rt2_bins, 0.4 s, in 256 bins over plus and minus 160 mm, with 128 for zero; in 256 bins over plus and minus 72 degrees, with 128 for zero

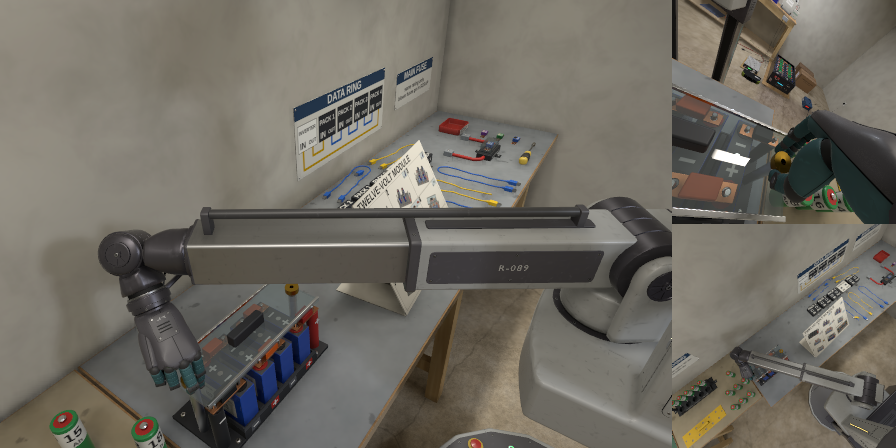R 586 469 152, 0 0 -100, -95 32 0, 22, tips 15 27 122, 23 64 123, 6 65 123, -9 31 77, -18 32 69. Base. Camera 128 723 762, 46 -69 -55, -83 -55 0

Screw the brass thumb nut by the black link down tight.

0 128 128 128 128 128 82 237 128 126 128 128 128 128 128 128 127 128 127 126 129 127 125 128 128 128
